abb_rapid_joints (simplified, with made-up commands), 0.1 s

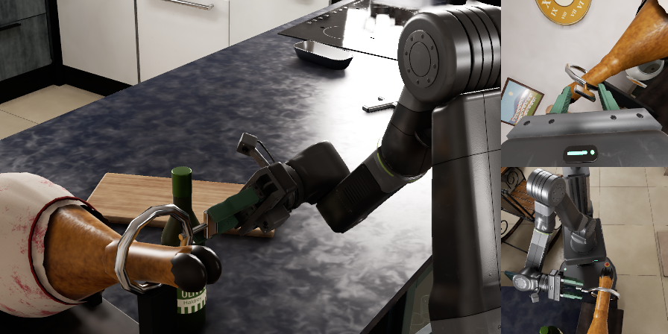R joints 39 30 108 -106 -104 -86, 468 -36 306, 30 95 0, 56 -18 -81, 51. Torso joints 518. Camera 31 726 834, 40 -80 -45, -89 -45 2
MoveAbsJ [38.6,29.6,108.3,-105.9,-103.7,-86.2], v10, fine, tool0;
g_MoveTo 51.4;
Set_torso [517.8];

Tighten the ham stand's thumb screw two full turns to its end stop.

MoveAbsJ [38.5,29.8,108.0,-106.2,-104.0,-114.7], v20, fine, tool0;
